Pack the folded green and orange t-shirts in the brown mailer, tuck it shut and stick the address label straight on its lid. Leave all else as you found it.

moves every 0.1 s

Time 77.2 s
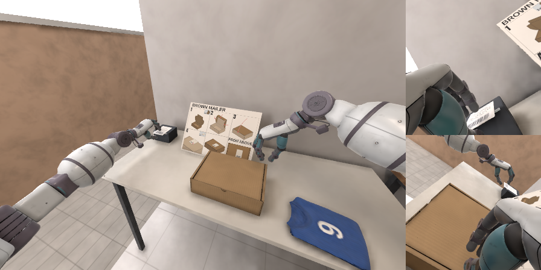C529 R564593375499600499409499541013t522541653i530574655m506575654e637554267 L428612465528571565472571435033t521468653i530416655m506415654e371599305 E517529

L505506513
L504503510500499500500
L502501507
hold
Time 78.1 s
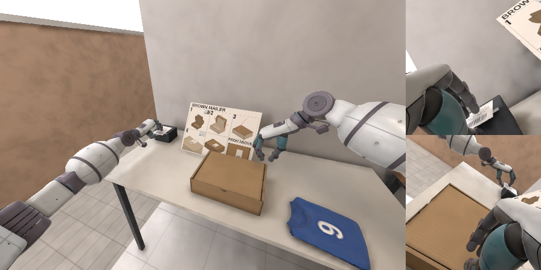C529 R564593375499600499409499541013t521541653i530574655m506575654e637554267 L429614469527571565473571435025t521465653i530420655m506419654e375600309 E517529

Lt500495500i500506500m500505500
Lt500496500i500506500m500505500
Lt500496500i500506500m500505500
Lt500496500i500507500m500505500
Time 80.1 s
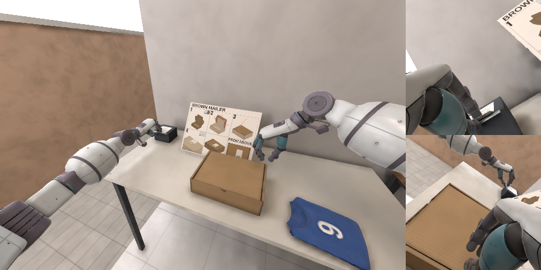C529 R564593375499600499409499541013t521541653i530574655m506575654e637554267 L429613469527570566473571435000t521452653i530433655m505432654e375600309 E517529

L500500500i500509497m501502499
L500499500
hold
hold
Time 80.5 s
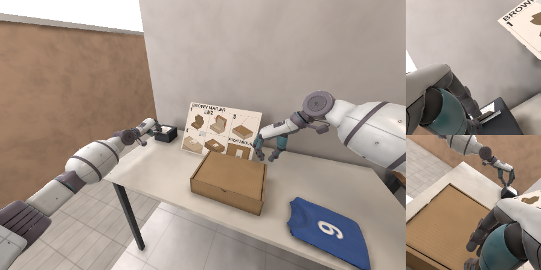C529 R564593375499600499409499541013t521541653i530574655m506575654e637554267 L429612469527571565473571435000t521452653i530433655m506432654e375600309 E517529

L501496501t501495498
L502491503
L503483507t501494498m500502499
R500500500 L504475510i499508497
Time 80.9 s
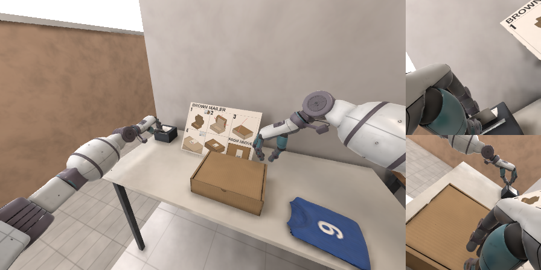C529 R564593375499600499409499541013t521541653i530574655m506575654e637554267 L431607471527571565473571435000t522451652i530435655m506433653e377598311 E517529

L503467509t501495499
L503463505
L504457496
L508457485
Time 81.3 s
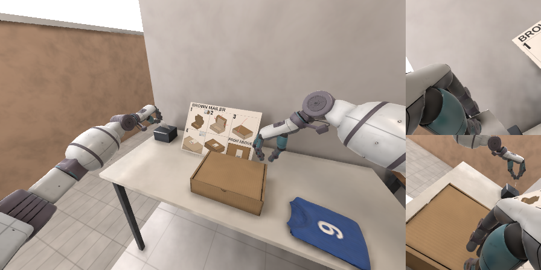C529 R564594375499600499409499541013t521541653i530574655m506575654e637554267 L432591472527571565473571435000t521452652i530436654m506433654e378594314 E517529

L521468472
L536480461
L545488455501500499500
L548490453
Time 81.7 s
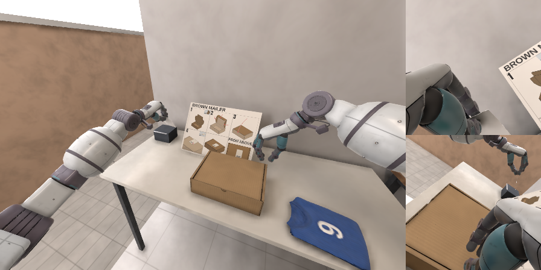C529 R564593375499600499409499541013t521541653i530574655m506575654e637554267 L447582455527570566474571435000t521452652i530436654m506433654e377602308 E517529

L548491453500500499500
L548491452
L548493452500501499500
L549494452
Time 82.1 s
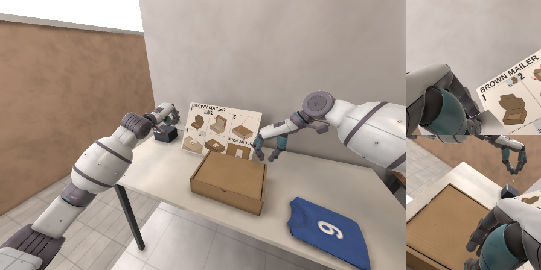C529 R564593375499600499409499541013t522541653i530574655m506575654e637554267 L467578434528569566475572436000t521452652i530436654m506433654e384615303 E517529

L549496452500500499500
L549499452
L550502453
L550504452500501500500
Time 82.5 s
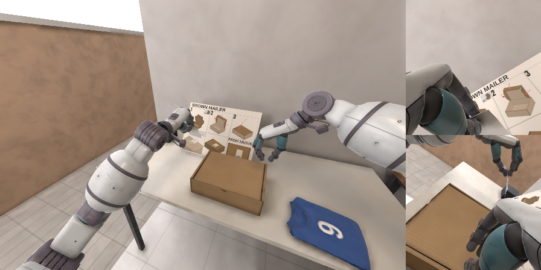C529 R564593375499600499409499541013t521541653i530574655m506575654e637554267 L485577416529569567476573436000t521452652i530436654m506433654e396627298 E517529

L550507452501501499500
L549509452
L549510452
L549510452500500500500e538523484
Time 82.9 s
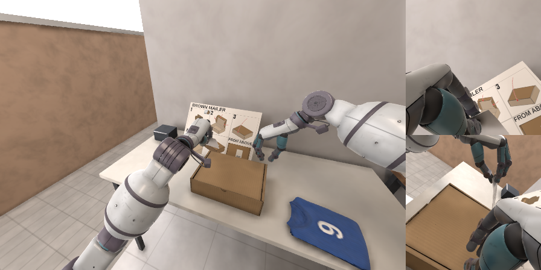C529 R564593375499600499409499541013t522541653i530574655m506575654e637554267 L508581392530567568477574437000t521452652i530436654m506433654e411638291 E517529

L549510452
L547509454500500499500
L538507462
L527505473
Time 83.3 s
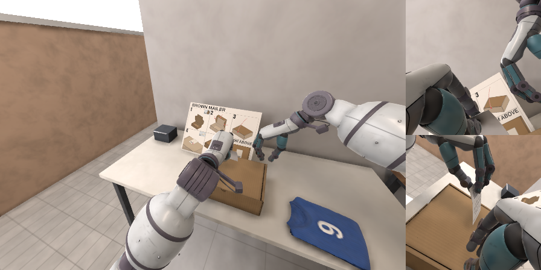C529 R564593375499600499409499541013t521541653i530574655m506575654e637554267 L525584374530567568478574437000t521452652i530436654m506433654e428647283 E517529

L514503486
L505501496
hold
hold
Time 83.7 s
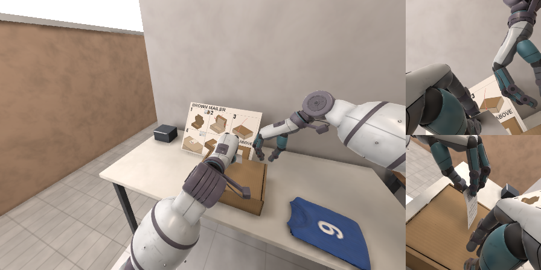C529 R564593375499600499409499541013t522541653i530574655m506575654e637554267 L528585371530567568477574437000t521452652i530436654m506433654e432648281 E517529

R497501501 L500508501499497498500e504504493
R492501502 L501515501499494497500
R487503504 L501520501499495498500
R482505505 L500522500
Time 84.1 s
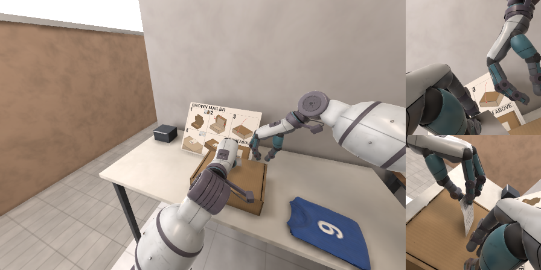C529 R560594376499600499409499541013t521541653i530574655m506575654e636554269 L528591372528567568483574435000t521452652i530436654m506433654e434651275 E517529

R476507506 L498523498501499499500
R471508507e487501515 L497522496502500499500
R470508508e487500514 L498519496503500499500m499501500
R470509509 L499516497
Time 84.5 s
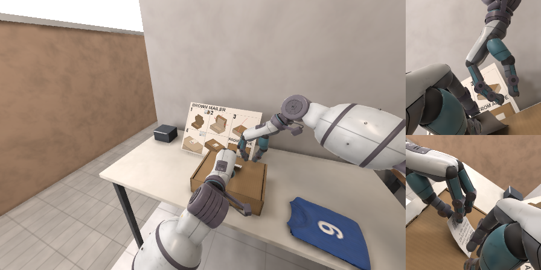C529 R548598379499600499409500541013t521541653i530574655m506575654e631555275 L527600370529565571485576437000t521452652i530436654m506432654e431654266 E517529

R471510509 L499514497502500500500
R472511509 L499511497502500499500e492503488
R475511508 L499507497
R479512506 L499505497
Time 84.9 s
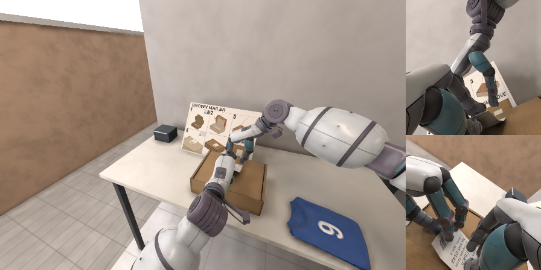C529 R537602383499600499409500541013t522541653i530574655m506575654e624557281 L527604369529563572485577438000t521452652i530437654m505432654e428656261 E517529

R485513504 L499503498
R492514503 Lt501496499i500505498
R497513501e498502502 L500499501t500499500i500502500m500501500
R499512500e500502500 L501498502t500501500i500499500m500499500
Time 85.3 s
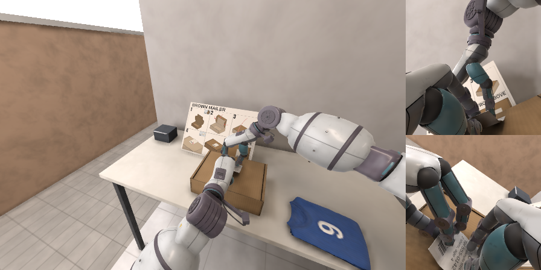C529 R534608384499600499409500541013t522541653i530574655m506575654e621560284 L526604369529563572485577438000t521453653i530436655m505432654e428656260 E517529

R500510500501500500500 L501496503
R500510500 L501496503t500501500i500499500m500498500
R501510500 L500495503t500501500i500498500m500498500
R501511499 L500496503t500502500i500496500m500496500
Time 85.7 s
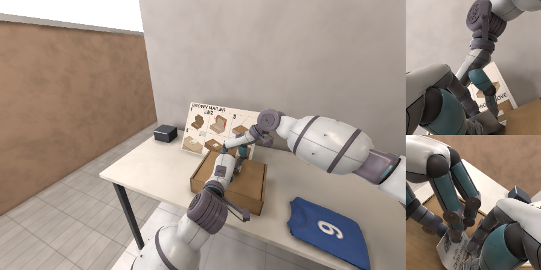C529 R533610385499600500409499541012t522542653i529573654m506575654e621561284 L527602371529563572485577438003t522455653i530435654m505430654e429655263 E517529

L500497502t500507500i500491500m500493500
R500510499 Lt500512499i500487500m500490500
L500500501t500514499i500487500m500491500
Ri501502501 Lt500512499
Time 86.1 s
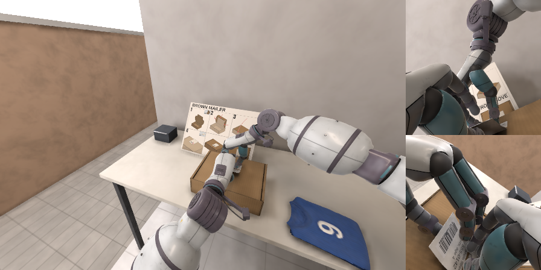C529 R534610385499600500409499541012t522542653i529573654m506575654e621561284 L527602371529563572485577438028t521469653i530421654m505420654e429655263 E517529

Rt499500501 Lt500508499
Lt500504500
Ri501503501 Lt500501500m501499500
Rt499499500 Lt501498501
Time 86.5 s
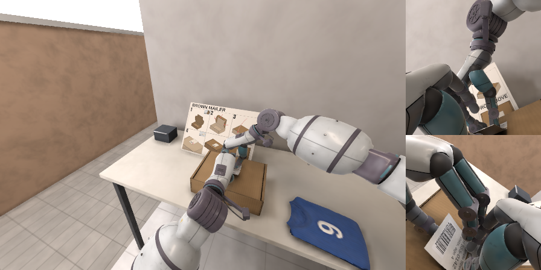C529 R534610385499600500409500541011t522543653i530574655m506575654e621561284 L527602371529563572485577438036t521474652i530419654m506418654e429655264 E517529

Rt499498500 Lt501496500
Lt501496500
Rt499498500 Lt500496500
Lt500496500
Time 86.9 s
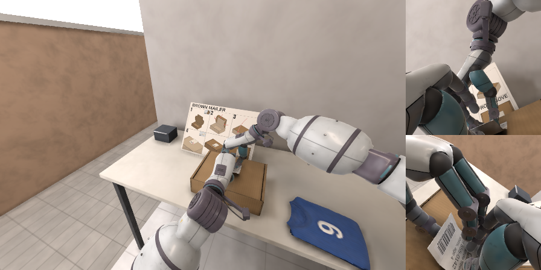C529 R533610385499600500409499541012t522542653i530573654m506575654e621561284 L527602371529563572485577438032t522470653i530419654m506418654e429655263 E517529

Lt500496501
Rt498498501i500504501
Lt499497500
L500501500t499498500
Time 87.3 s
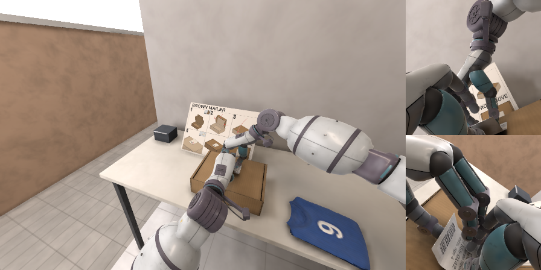C529 R534610385499600500409499541011t521543653i530574655m506575654e621561284 L527602371529563572485577438029t522467654i530419654m506418654e429655264 E517529

L499501499
Rt499497500 L498501498
Rt498496500i500504501 L498501497
L498500496
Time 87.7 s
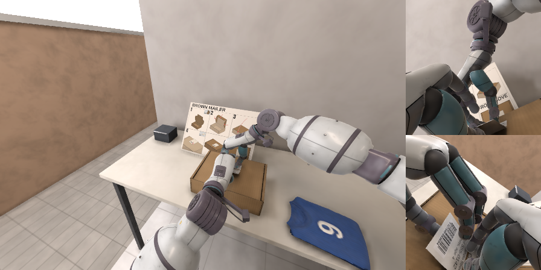C529 R533610384499600500409499541012t522542653i530573654m506575654e621561284 L526602370529563572485577438029t522467654i530419654m506418654e428655262 E517529

L497500494t499499499
Rt498497501i500505501 L496499492t499499499
Rt499499500i500500499 L495498490
Rt500503499i500496499m500499500 L494496488
